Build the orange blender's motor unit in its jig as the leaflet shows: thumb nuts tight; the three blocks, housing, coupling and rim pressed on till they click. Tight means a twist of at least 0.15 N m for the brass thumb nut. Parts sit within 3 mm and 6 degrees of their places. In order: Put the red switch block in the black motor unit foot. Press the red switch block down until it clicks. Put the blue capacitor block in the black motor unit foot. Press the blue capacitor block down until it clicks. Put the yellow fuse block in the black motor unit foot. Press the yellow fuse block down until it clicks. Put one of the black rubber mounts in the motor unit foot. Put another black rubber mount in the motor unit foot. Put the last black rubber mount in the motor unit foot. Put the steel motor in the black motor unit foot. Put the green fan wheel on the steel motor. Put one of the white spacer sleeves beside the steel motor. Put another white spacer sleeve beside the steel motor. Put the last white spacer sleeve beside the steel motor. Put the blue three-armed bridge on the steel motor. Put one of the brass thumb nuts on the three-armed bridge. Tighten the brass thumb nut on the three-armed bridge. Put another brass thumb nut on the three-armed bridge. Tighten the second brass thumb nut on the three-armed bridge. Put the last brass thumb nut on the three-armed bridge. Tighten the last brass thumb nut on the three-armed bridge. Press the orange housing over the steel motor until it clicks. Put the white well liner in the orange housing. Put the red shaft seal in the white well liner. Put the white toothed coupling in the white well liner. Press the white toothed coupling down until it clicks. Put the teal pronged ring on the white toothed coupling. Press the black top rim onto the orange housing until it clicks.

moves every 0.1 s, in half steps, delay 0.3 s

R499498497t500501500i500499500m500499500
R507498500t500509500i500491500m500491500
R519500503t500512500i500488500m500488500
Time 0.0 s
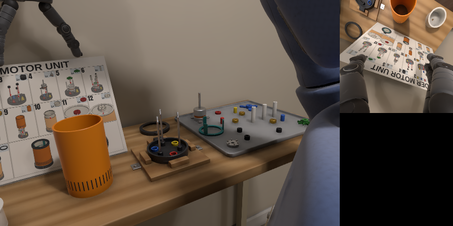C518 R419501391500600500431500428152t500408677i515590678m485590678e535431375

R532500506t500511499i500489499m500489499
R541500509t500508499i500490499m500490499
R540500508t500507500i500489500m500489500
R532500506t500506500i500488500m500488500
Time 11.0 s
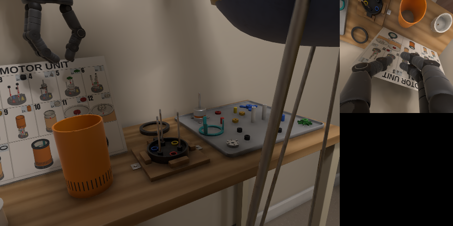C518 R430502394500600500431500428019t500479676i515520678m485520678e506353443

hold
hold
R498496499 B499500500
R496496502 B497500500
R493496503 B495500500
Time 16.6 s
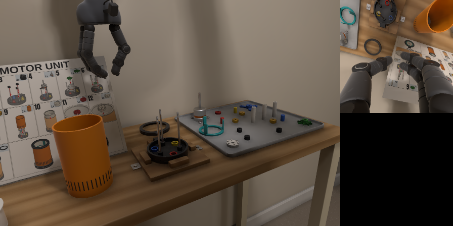C518 R458516404500600500422500438019t500479676i515520678m485520678e538368443

R587540526498512499500e579562552
R587542526500512500500e584564551
R588542529501512498500e589566547
R588540529501510498500e594570544
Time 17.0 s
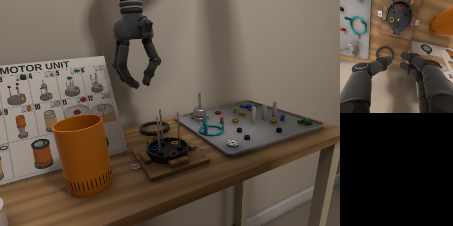C518 R477526412500600500416500445019t500479676i515520678m485520678e554377454

R588542529501510498500e590562536
R586542528501512498500e595568532
R587542526501512498500e603566528
R588542529500512500500e598544519
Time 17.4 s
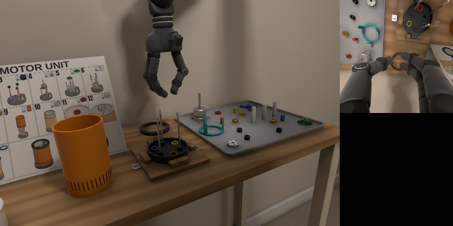C518 R497536419500600500412500453019t500479676i515520678m485520678e574391465

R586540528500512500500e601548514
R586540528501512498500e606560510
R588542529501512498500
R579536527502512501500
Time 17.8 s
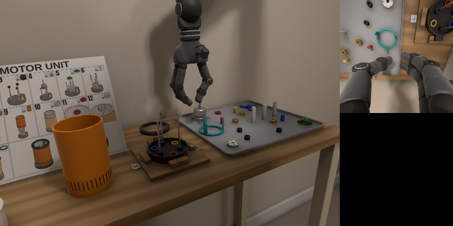C518 R516545426500600500408500461019t500479676i515520678m485520678e595403471

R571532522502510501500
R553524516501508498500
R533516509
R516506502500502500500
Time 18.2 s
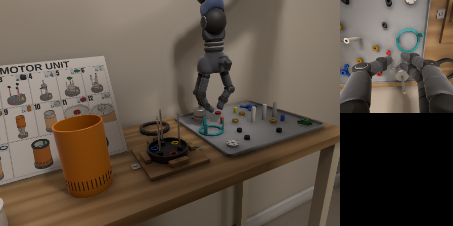C518 R535555433500600500405500470019t500479676i515520678m485520678e617413472

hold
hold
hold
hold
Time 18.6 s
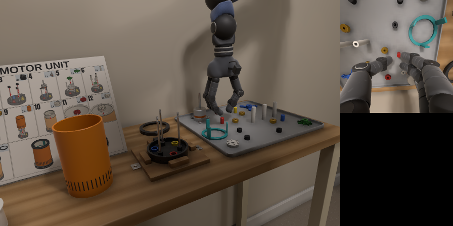C518 R541558435500600500404500473019t500479676i515520678m485520678e626416471

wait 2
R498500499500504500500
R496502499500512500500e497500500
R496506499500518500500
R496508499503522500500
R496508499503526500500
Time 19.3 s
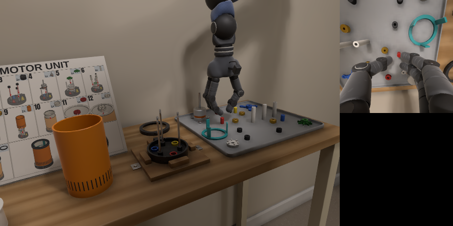C518 R541558435500600500404500473019t500479676i515520678m485520678e626416471

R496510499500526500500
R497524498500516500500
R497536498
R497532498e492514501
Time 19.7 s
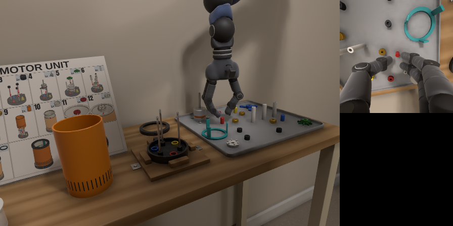C518 R540560436500600500400500491019t500479676i515520678m485520678e624417471

R500522497
hold
R502514497t500503499i500499500m500499500
Rt500507498i500496499m500496499
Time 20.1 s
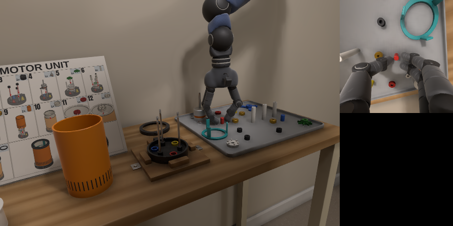C518 R539567436501600500400501498019t500478676i515519677m485519677e622421471

Rt500513496i500492498m500492498
R502512497t500516495i500490497m500490497
R502506497t500512496i500493498m500493498
R495498496500502503500t500508498i500498500m500498500
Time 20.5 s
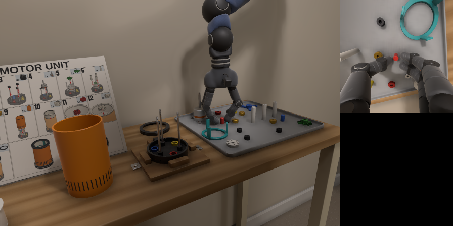C518 R539567436501600500400501498019t500478676i515519677m485519677e621421471

R498490496t500499502i500502502m500504502
R502486494t500494503i500505502m500507503
R502482494
R502482494t500495501i500504501m500505501
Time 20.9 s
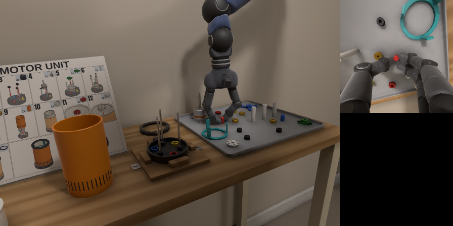C518 R539567436501600500400501498004t500486673i515513675m485511675e621421471

Rt500497501i500503501m500504501
hold
R498498499t500504500i500496500m500496500
Rt500505500i500495500m500495500
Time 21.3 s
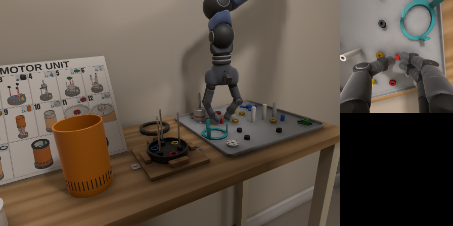C518 R540564435500600500400500499016t500480676i515518678m485518678e623420471

Rt500506500i500495500m500495500
Rt500505500i500495500m500495500
Rt500505500i500495500m500495500
Rt500500499i500499500m500495500
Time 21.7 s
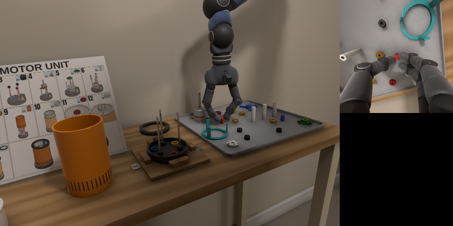C518 R539564436500600500400500499010t500483677i515516678m485516678e623420471

Rt500500499i500500499m500495500
Rt500503499i500497499m500499500
Rt500507498i500494498m500498498
Rt500508498i500493498m500498498
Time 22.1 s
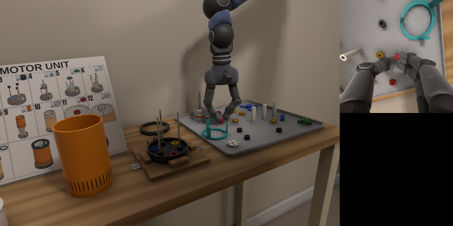C518 R539564436500600500400500499005t500485677i515514679m485511678e623420471

hold
Ri500492497
Rt500505498
hold
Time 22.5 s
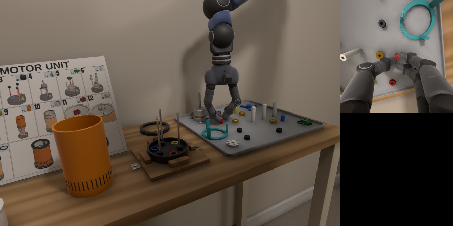C518 R539564436500600500400500499001t500488676i515515679m485508677e623420471

hold
R500484497
R499468494500498500500
R492458484500490500500
R481454472500480500500e482476502
R466456455500468500500e458474504
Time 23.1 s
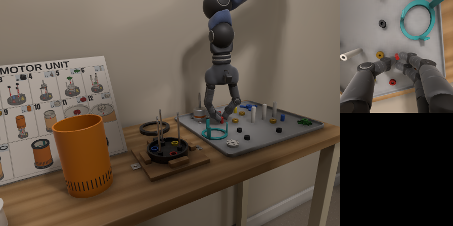C518 R539563436500600500400500499001t500488676i515515679m485507676e623420471

R455460440500460500500e439480505
R452464436500456497500e430486504
R454464437498456499500e431482500
R457464437500458500500
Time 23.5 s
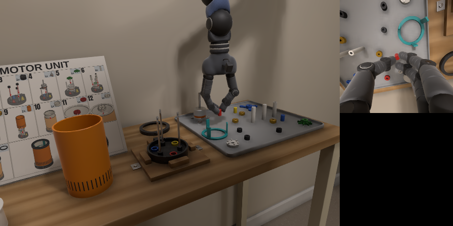C518 R535554430499600500401499483001t500488676i515515679m485507676e619414472

R460466436500456500500
R456462438500456500500
R454464437498456499500e428480490
R454464437498458499500e428478487
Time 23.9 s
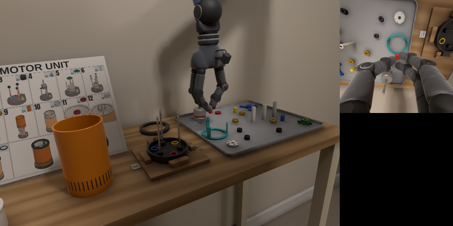C518 R525547416500600500412500452001t500488676i515515679m485507676e602410472

R457464437500458500500e426474483
R456464438500456500500
R454464437498456499500
R457466437498458499500
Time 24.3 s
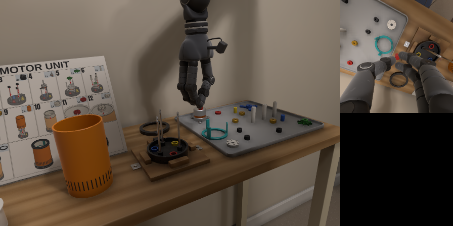C518 R517540404500600500431500428001t500488676i515515679m485507676e584405469

R456466438500458500500
R456464438500456500500e433472474
R457468440500458500500e435474470
R463492449500466500500e446494476
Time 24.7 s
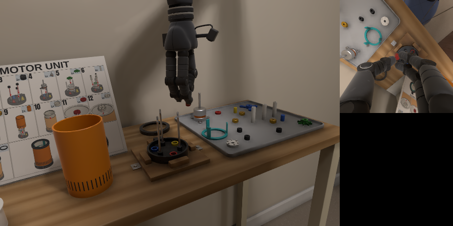C518 R506532389500600500462500408001t500488676i515515679m485507676e566400464

R475518462500474500500e460518484
R487530481499486502500e484526496
R497534493
R502520497
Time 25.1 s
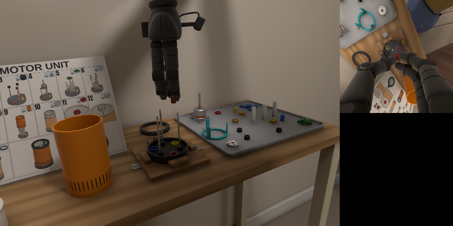C518 R497527377500600501492501400001t500488676i515515679m485507676e550395457

hold
hold
hold
hold
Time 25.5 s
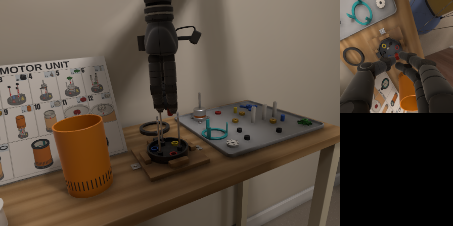C518 R495533375500600500498500400001t500488676i515515679m485507676e547400456

hold
hold
R500514497
R501530496
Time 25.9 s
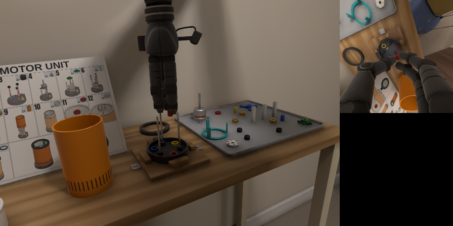C518 R495533374500600500498500400001t500488676i515515679m485507676e547400456

R502546497
R501558498
R500564497e496548499
R501560496
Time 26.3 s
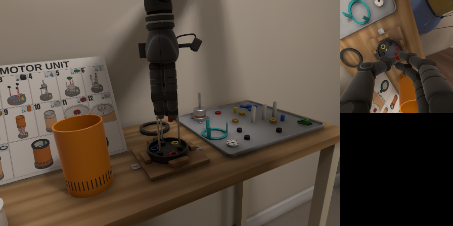C518 R495538374500600500498500400001t500488676i515515679m485507676e546403456

R502546497t500504499i500491497
R502532497
R501514498
hold
